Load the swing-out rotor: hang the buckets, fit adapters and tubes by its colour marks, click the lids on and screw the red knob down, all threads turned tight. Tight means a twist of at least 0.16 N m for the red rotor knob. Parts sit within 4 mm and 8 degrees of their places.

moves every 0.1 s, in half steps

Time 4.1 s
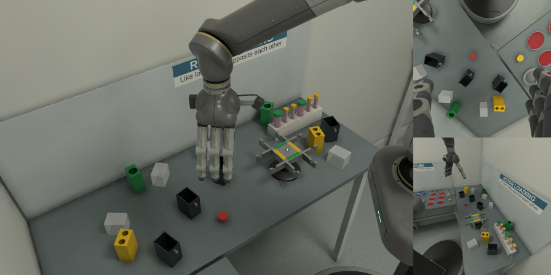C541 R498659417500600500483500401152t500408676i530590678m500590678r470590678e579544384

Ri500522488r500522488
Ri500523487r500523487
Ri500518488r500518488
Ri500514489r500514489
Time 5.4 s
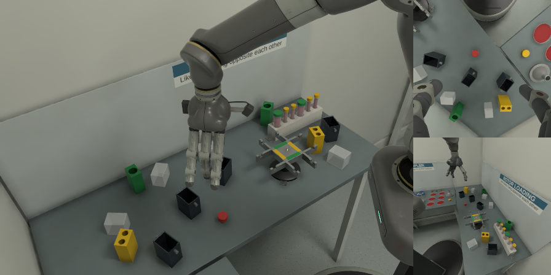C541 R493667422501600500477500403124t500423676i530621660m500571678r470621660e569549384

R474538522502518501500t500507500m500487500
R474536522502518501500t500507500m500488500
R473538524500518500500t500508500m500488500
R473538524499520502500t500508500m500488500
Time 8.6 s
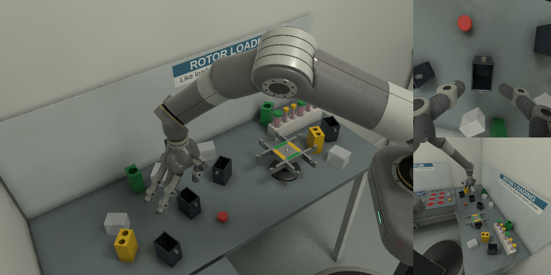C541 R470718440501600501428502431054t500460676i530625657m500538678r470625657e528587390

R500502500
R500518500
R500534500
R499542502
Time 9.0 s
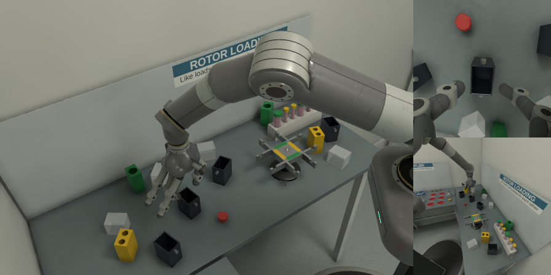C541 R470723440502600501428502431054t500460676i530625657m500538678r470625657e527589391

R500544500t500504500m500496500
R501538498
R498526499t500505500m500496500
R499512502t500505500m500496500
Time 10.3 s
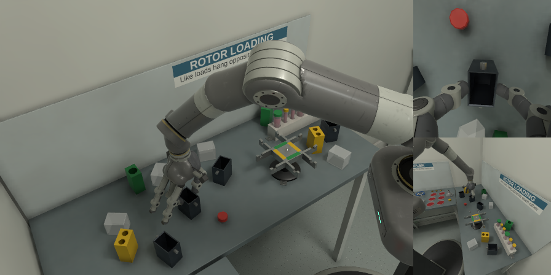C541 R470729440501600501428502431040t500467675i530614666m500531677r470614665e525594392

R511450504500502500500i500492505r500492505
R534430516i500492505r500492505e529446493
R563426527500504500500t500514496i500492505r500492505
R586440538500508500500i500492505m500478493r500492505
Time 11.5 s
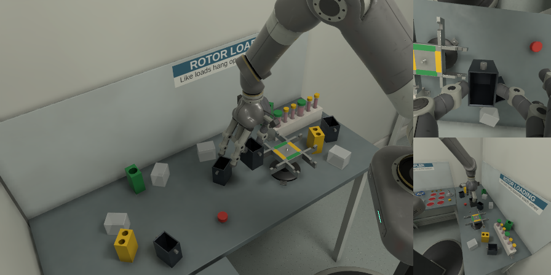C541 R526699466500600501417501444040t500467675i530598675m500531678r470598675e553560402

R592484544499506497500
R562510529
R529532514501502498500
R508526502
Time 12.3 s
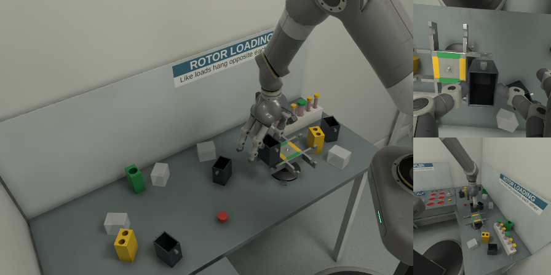C541 R538703472502600501416502446040t500467675i530595676m500531678r470595676e556559409

R500512500499502502500
R503526499499504502500
R500542500
R500554500
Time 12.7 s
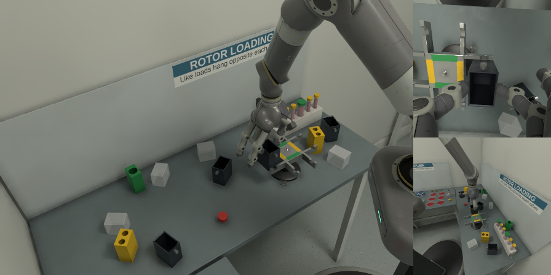C541 R538711472501600500415501448040t500467675i530595676m500531678r470595676e554562412

R500558500e473532529
R500554500t500510497m500483495e477532526
R501542498t500503499m500494499e486524522
R501528498t500499500m500501500e491516516
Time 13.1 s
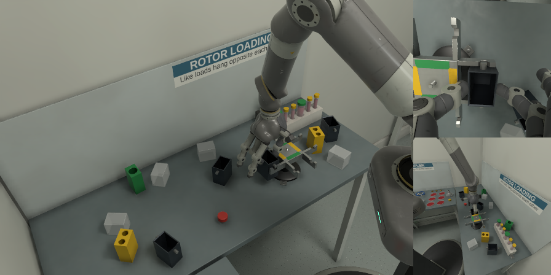C541 R538722472501600500415501448041t500467675i530595676m500531678r470595676e549569418

R502512501t500498500m500502500
Rt500497500m500503500
hold
Rt500496500
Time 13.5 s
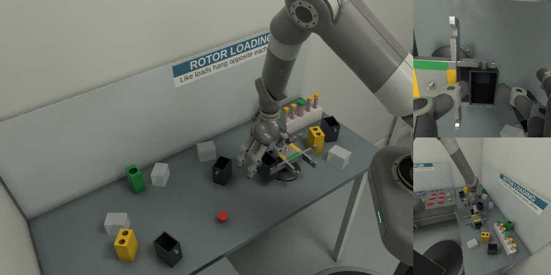C541 R538723472501600501415501448044t500467675i530595676m500535678r470595676e548570419

R502496501t500495501
R492476502500502500500t500494501
R476456503500510500500t500492501i500504498m500502500r500504498
R444466506500536500500t500495501i500515492r500515492
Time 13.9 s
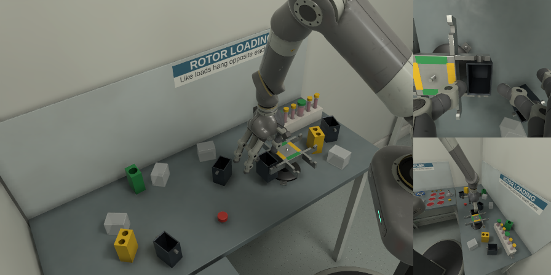C541 R534716472501600501411501454051t500461676i530596675m500536678r470596675e549568415

R418488508500564500500t500498500i500520489r500520489
R406504510498576499500i500520488m500502500r500520488e434558455
R408506509500580500500i500515489r500515489
R411504508501582498500i500510492r500510492
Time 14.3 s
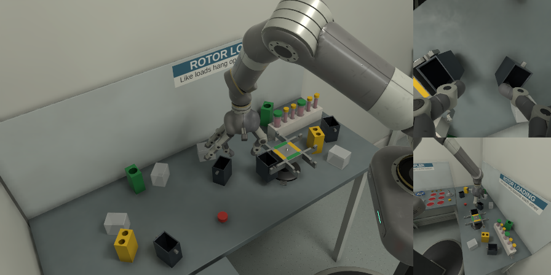C541 R514717474502600500401502511054t500460676i530619662m500538678r470619662e536579406

R413504509500578500500i500507494r500507494
R424506509500554500500
R442504507502530501500
R469502503501514503500i500501499r500501499
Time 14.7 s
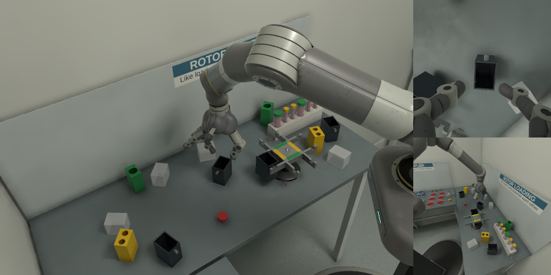C541 R500718476503600499411503545054t500460676i530624658m500538678r470624658e528591401

R490500501
hold
hold
R500516500e492514498
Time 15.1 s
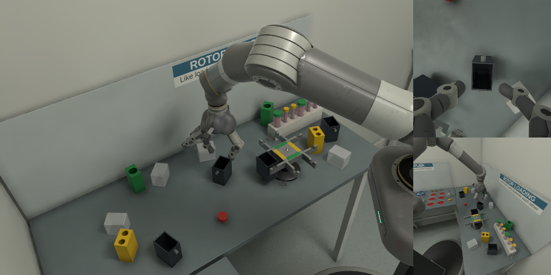C541 R498718476501600499412502547054t500460676i530624657m500538678r470624657e527591402

R499534502
R499544502
R502546501t500504500m500496500
R503538499m500495500
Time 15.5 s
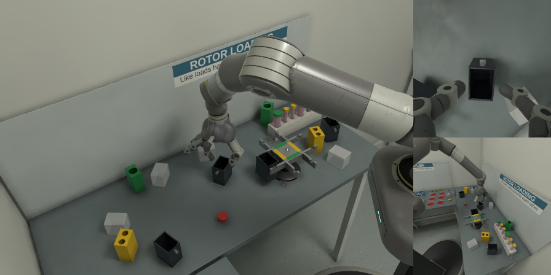C541 R498728476502600499412502547052t500461676i530624657m500537678r470624657e525597403

R500526500t500505500m500495500
R498512499t500505500m500495500
Rt500501500m500495500
Rt500499500m500495500
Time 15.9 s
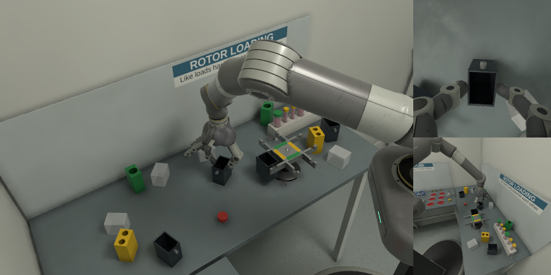C541 R498730476501600499412502547044t500465676i530624657m500532678r470624657e524599404

Rt500503500m500495499
Rt500509498i500494505m500488496r500494505
Rt500515496i500493506m500481493r500493506
Rt500515496i500493506m500479493r500493506
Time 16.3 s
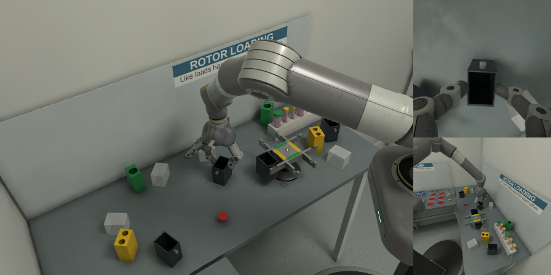C541 R498730476501600499412502547040t500466675i530619661m500530677r470619661e524599404

Rt500516496i500492506r500492506
Ri500492506m500479493r500492506
R502498501i500492506r500492506
R502482501i500492505r500492505
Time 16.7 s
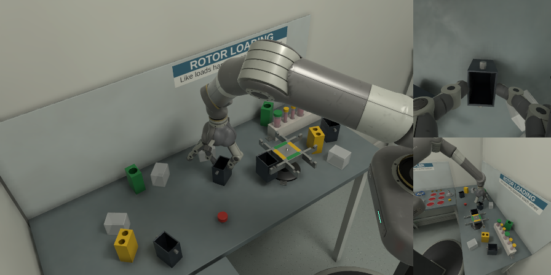C541 R498730476501600499411502547040t500466675i530612667m500530678r470612667e524599404

R504458502500502500500i500492505r500492505
R521434512500506500500i500493504r500493504
R542418523500512500500i500492504r500492504e523450495
R565420535500522500500
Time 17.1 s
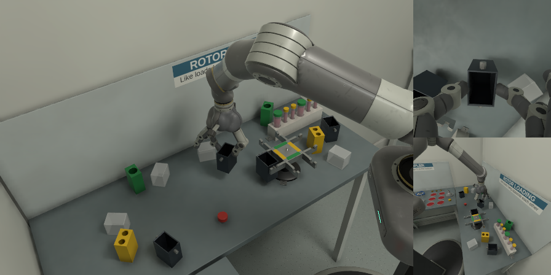C541 R505715480501600499415501553040t500467675i530601673m500530678r470601673e528590403

R581434544500528500500i500494503r500494503
R591444550498532499500i500494502r500494502
R591446550498532499500
R590446549498532499500e523476524
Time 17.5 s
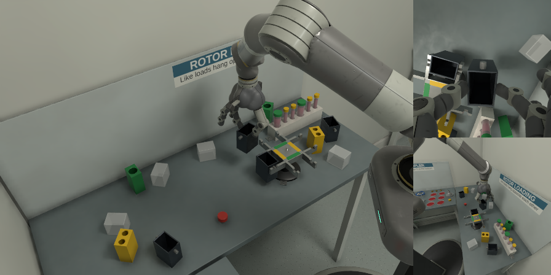C541 R522704489500600499428501569040t500467675i530595676m500530678r470595676e535581408

R590448549501530498500
R588468548501528498500
R582496542498524499500
R556522531498516499500
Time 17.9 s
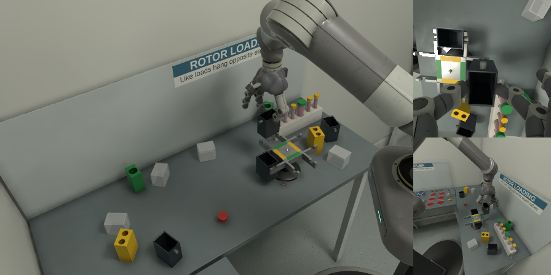C541 R543698500500600498446502584040t500467675i530594676m500530678r470594676e539578415

R526538514501508498500
R505530503
R500512500
R500500500
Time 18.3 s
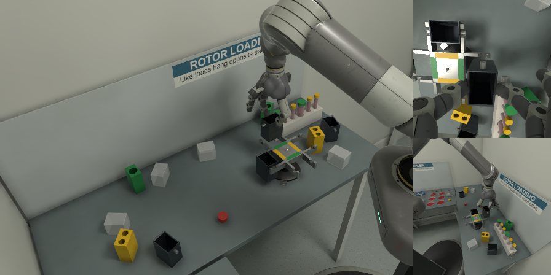C541 R545703501501600499448502585040t500467675i530594676m500530678r470594676e538581419

hold
hold
hold
hold
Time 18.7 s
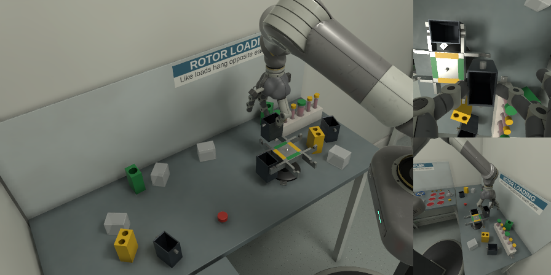C541 R545703501501600499448502585040t500467675i530594676m500530678r470594676e538581418

hold
hold
R499500497499500502500
R500504496
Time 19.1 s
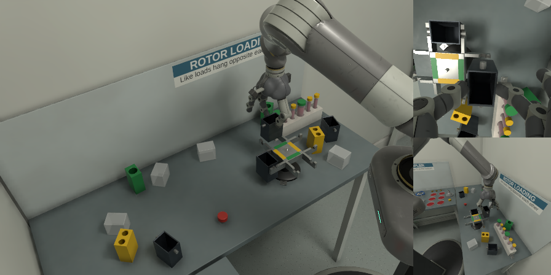C541 R545703501500600498448502585040t500467675i530594676m500530678r470594676e538581419

R501516498
R500528500e489518508
R500542500e487526511
R500552500e489530517
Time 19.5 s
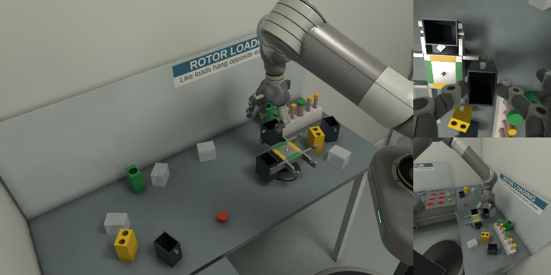C541 R545711501500600498447502585040t500467675i530594676m500530678r470594676e537585420

R500556500e488532518
R500552500t500511497m500484495e489530517
R501542498t500504499m500494499e492524511
R503528499t500499500m500501500
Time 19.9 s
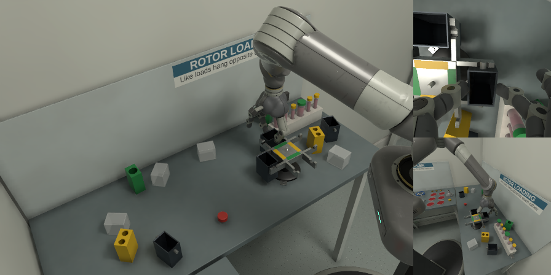C541 R545722501501600498448502585041t500466675i530594676m500531678r470594676e534592424

R500512500t500498500m500502500
R500502500t500496500m500502500
hold
Ri500504498m500502499r500504498
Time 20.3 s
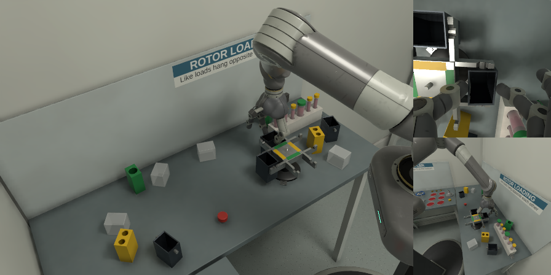C541 R545723501500600498447502585044t500465675i530594676m500533678r470594676e534593425

R501496498t500496501m500501500
R504472500t500495501m500501500
R516448504500506500500t500493500i500505498m500503500r500505498
R543446517500530500500t500496500i500515492m500503500r500515492
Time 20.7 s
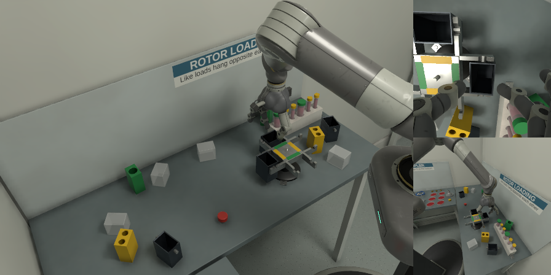C541 R547715502500600498452501588052t500460676i530600673m500535678r470600673e535589424

R570460531500554500500t500498500i500516491m500503500r500516491e509496516
R581482535500570500500i500515490r500515490e503516527
R579498534500580500500i500512491r500512491e501530535
R578504533500582500500i500510493r500510493e502538542
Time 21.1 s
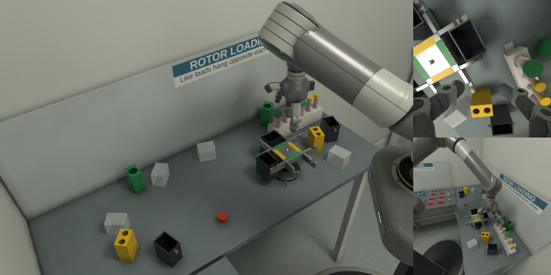C541 R563712508499600499498501600055t500459676i530616663m500537678r470616663e537591429

R579504534500580500500i500508494e504540543
R580506532500582500500r500505496e506542544
R579506531500582500500i500501499e509542546
R580506532500580500500i500504497e513542548
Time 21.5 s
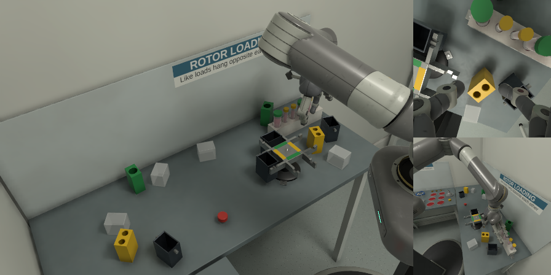C541 R583713517498600499564502576055t500459676i530621660m500537678r470622659e538600439

R580506532500580500500r500503497e518544551
R584506534500578500500i500503497e524544552
R582506533500570500500
R567514527501546498500
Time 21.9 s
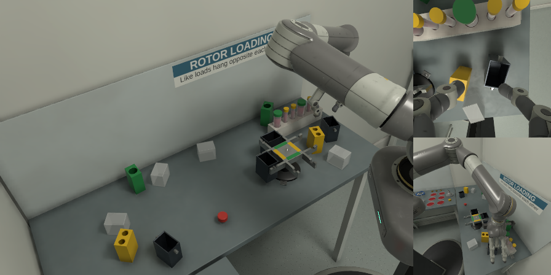C541 R601715524498600499595502530055t500459676i530625656m500537678r470622659e544610451

R545522518501522498500
R520518509
hold
hold
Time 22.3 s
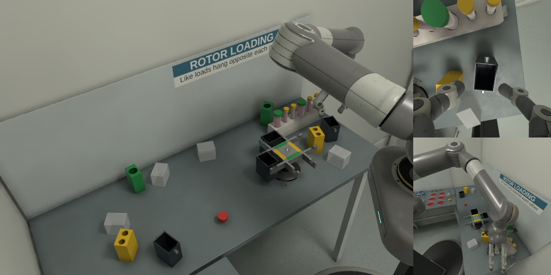C541 R605718526498600499597502525055t500459676i530625656m500537678r470622659e547613455

hold
R500500500500500500500
hold
hold
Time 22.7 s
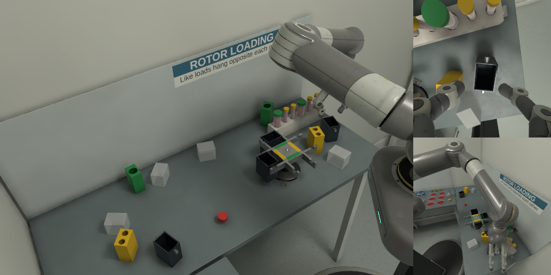C541 R605718526498600499597502525055t500459676i530625656m500537678r470622659e547613455

R504516500500504500500
R506532501500508500500
R505544503500508500500
R502544501502506501500t500504500m500496500r500502498
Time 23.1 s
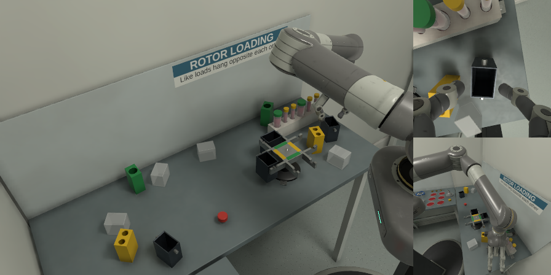C541 R606725526498600499598502520055t500459676i530625656m500537678r470622659e547618457

R501536498t500505500e497532505
R500526500500502500500m500496500e496526503
R500514500t500505500m500496500r500503497e499512502
Rt500505500m500501500e498504499
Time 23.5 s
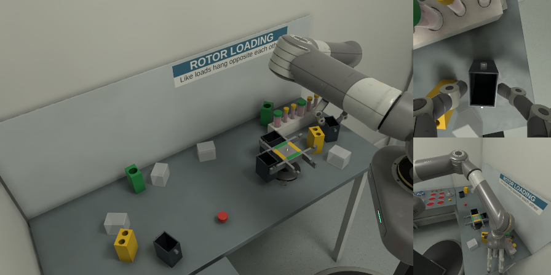C541 R606730526498600499598502519046t500464676i530625656m500533678r470621660e547623458

Rt500505500m500501500
Rt500505500
R500500500t500504499i500498502m500492499r500503497
Rt500509497i500493506m500483496r500499501
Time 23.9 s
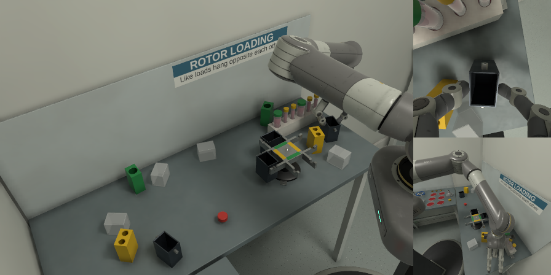C541 R606730526498600499598502519042t500468676i530624657m500534678r470620661e547623458

Rt500513496m500476493r500495504
Ri500492506r500493506
Rt500514496i500492506m500478494r500492506
R500498500i500492506r500493505
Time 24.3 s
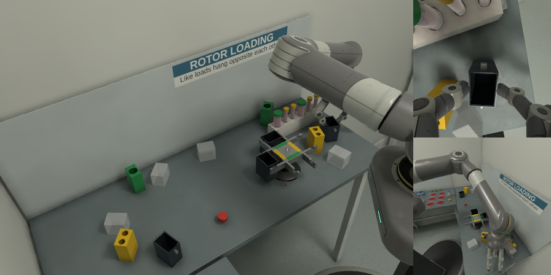C541 R606730526498600499598502519040t500468676i530615665m500532678r470612668e547623458

R500476500i500492505r500495504
R500446500i500492505
R497412496500492500500i500492505
R491388491500484500500i500492505
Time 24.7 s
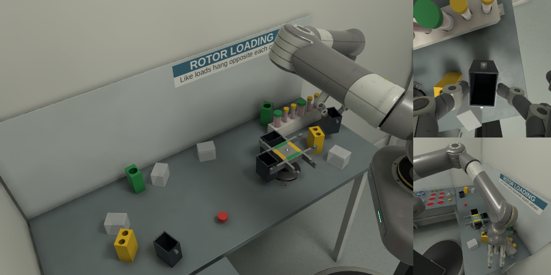C541 R606719526498600500598502521040t500468676i530606670m500532678r470608670e547615456

R469392469500480500500i500492505r500499500
R443414442498478499500i500492504e463428423
R422448421498474499500m500478493r500497501e449448406
R412478411498474499500r500494503
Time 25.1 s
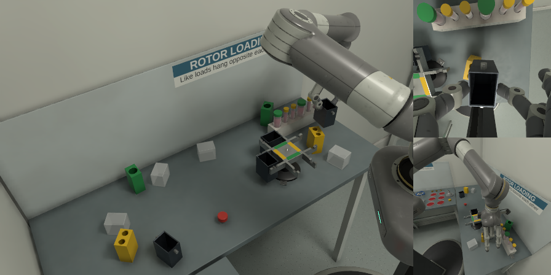C541 R592700512498600500592501540040t500468676i530597675m500532678r470606671e540599440

R410494410498476499500i500497501r500493504
R414500412497478501500r500492504
R433508431497484501500
R458518456e478508454
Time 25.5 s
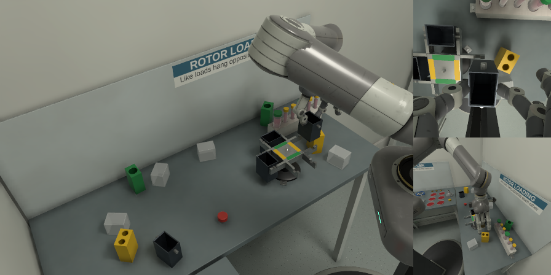C541 R576701495499600500586501552040t500468676i530594676m500532678r470598675e531593419

R479518480r500496501
hold
R501500498500498500500
hold
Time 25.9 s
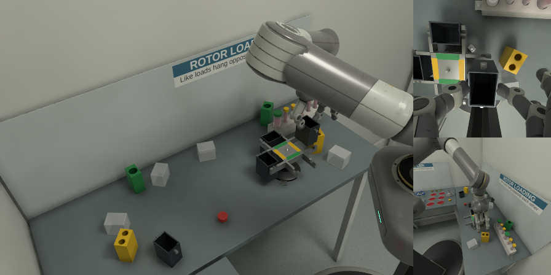C541 R574703494499600499585502553040t500468676i530594676m500532678r470594676e529595416

hold
hold
hold
R500500500
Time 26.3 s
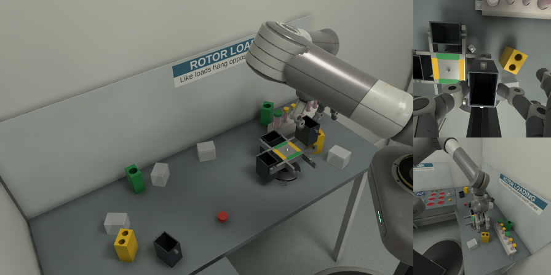C541 R574703494499600499585502553040t500468676i530594676m500532678r470594676e529595416

R498512499500502500500
R498528499500504500500
R500544500
R500554500
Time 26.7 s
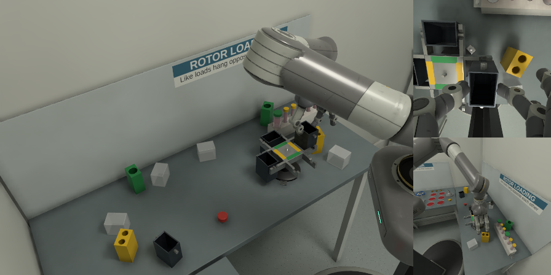C541 R574711494499600499586502551040t500468676i530594676m500532678r470594676e528599418

R500558500
R500554500t500511497m500483495
R501542498t500504499m500494499e491534509
R501528498t500499500m500501500
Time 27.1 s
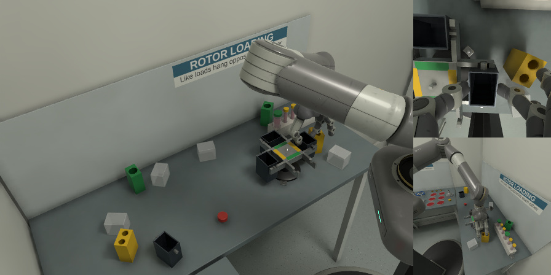C541 R574721494499600499586502551041t500468676i530594676m500532678r470594676e526607421

R498514499t500498500m500502500
Rt500496500m500503500
hold
Rt500495500i500504498r500504498
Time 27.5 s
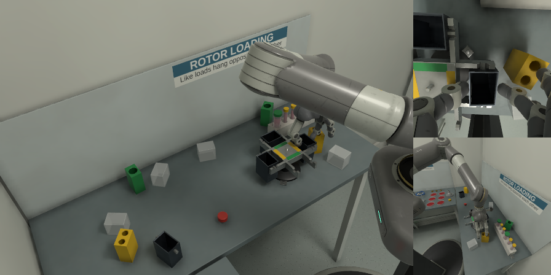C541 R574723494498600499586502551045t500467675i530594676m500535678r470594676e526608421

Rt500494501m500500499
Rt500493501
Rt500493501
Rt500492501
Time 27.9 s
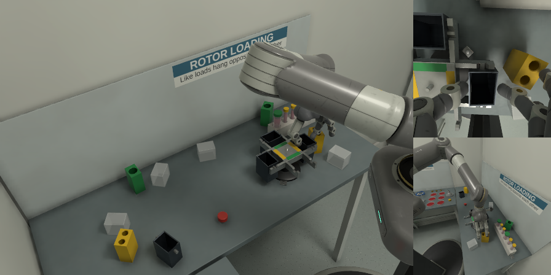C541 R574723494499600499586502551046t500466675i530598675m500535677r470598674e526608421

Rt500492501
Rt500492501
Rt500491501
hold
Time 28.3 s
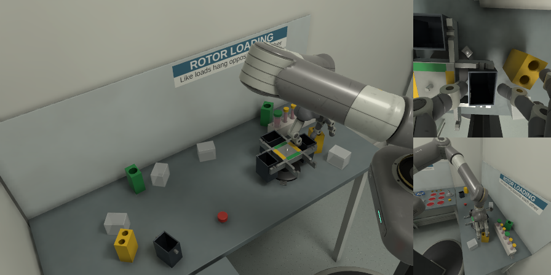C541 R574723494499600499586502551047t500465675i530598675m500535677r470598674e526608421

Rt500491502
Rt500491502
R491480495t500490502
R485450490t500488502i500502499m500502501r500502499
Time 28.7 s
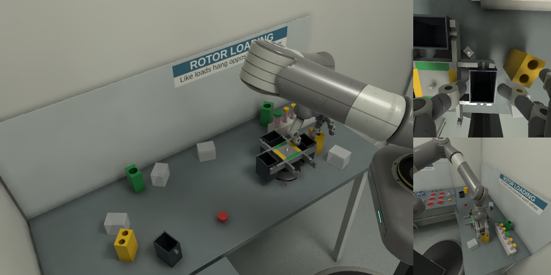C541 R573719493498600499586502551052t500460676i530598674m500535677r470598674e526607421

R461442467500498500500t500489501i500513493m500503501r500512494
R431456442t500500499i500516490r500520488
R408478427499496497500t500504499i500516490r500519488e476492382
R401496418500492496500i500514490r500513491
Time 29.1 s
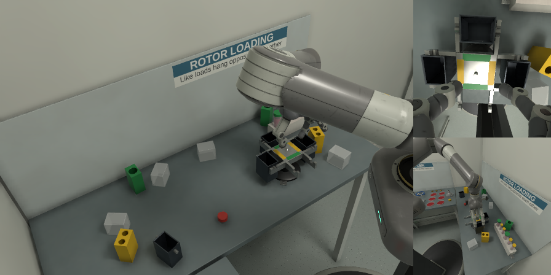C541 R557711480500600500585500553058t500457676i530614665m500538678r470617663e523600401

R401504418502492496500t500504500r500508494
R401506418501492498500i500508494r500506495
R399506418501490498500i500505496
R398506419501490498500e510518394
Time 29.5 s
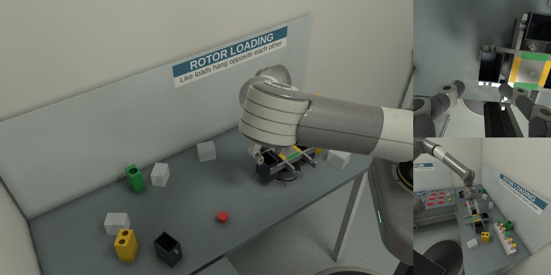C541 R535713462502600502581497559055t500459676i530625657m500538678r470623658e522603374

R398506419501490498500r500502499e513522400
R401506419501490498500i500501499e518520409
R401506419501490498500e521520420
R400506420501490498500e521520432
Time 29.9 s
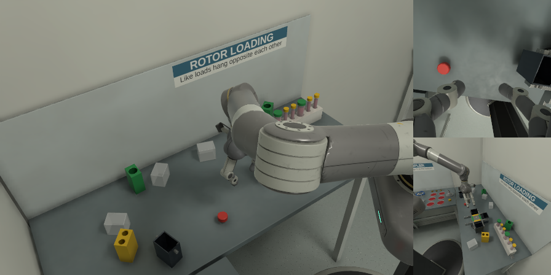C541 R515714446504600503577495564055t500460676i530623659m500538678r470625657e526608353

R398504419501490498500e521524436
R399504418501490498500
R401506419501490498500
R400506420502490501500
